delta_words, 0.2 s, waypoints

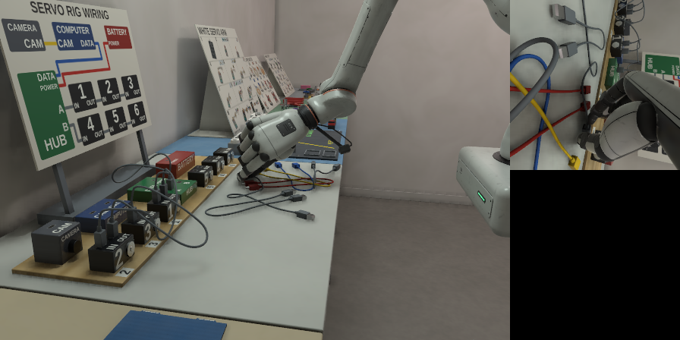R -19 318 1088, -57 67 47, -63 0 -78, 3, tips 30 45 178, 30 86 178, 8 53 98, -14 52 85, -30 52 79. Base. Camera 344, 0 28 96, 100 -1 0

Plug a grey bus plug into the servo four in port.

R right 0 tipaway 0 close 2t499503499i500500500r500499501l501500500 B500500500
